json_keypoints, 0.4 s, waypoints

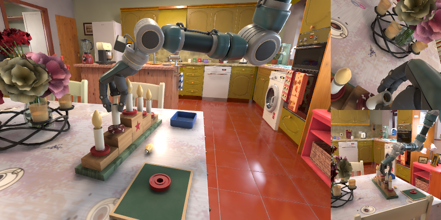R 521 -184 150, 0 1 -100, 98 -20 0, 16, tips 15 29 124, 24 60 126, 6 61 125, -10 40 62, -21 39 56. Base. Camera 314 284 297, 12 -95 -30, -99 -13 2
{"arm": {"points": [521.1, -184.4, 269.9, 503.2, -180.0, 150.0, 538.7, -187.1, 149.9], "thumb": [14.6, 29.3, 124.1], "index": [23.8, 59.7, 125.9], "middle": [6.1, 61.3, 125.2], "ring": [-9.7, 40.1, 62.3], "little": [-20.6, 38.9, 56.5]}, "base": [0.0, 0.0, 0.000]}

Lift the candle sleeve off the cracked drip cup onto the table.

{"arm": {"points": [519.0, -184.6, 324.3, 508.4, -181.8, 204.3, 529.2, -186.0, 204.3], "thumb": [16.6, 40.0, 121.3], "index": [22.7, 52.7, 123.7], "middle": [6.1, 57.9, 123.9], "ring": [-9.7, 40.6, 58.3], "little": [-20.6, 39.4, 53.3]}, "base": [0.1, 0.0, 0.000]}
